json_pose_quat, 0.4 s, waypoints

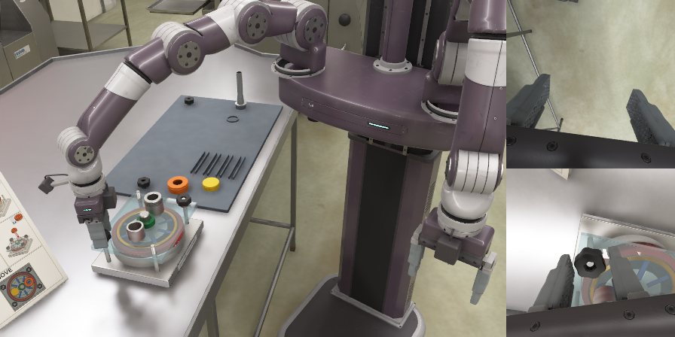R 589 -344 911, 0 0 -100, -72 -69 0, 43. L 377 311 993, 0 0 -100, 0 100 0, 94. Base. Camera 1026 430 1630, -64 -52 -56, -61 79 -3
{"right": {"position": [0.589, -0.344, 0.911], "rotation": [0.000, -0.920, 0.393, 0.002], "gripper": 0.043}, "left": {"position": [0.377, 0.311, 0.993], "rotation": [0.001, 0.000, -1.000, 0.000], "gripper": 0.094}, "base": [0.000, 0.000, 0.000]}

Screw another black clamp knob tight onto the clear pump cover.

{"right": {"position": [0.590, -0.344, 0.912], "rotation": [0.001, -0.921, 0.391, 0.002]}}
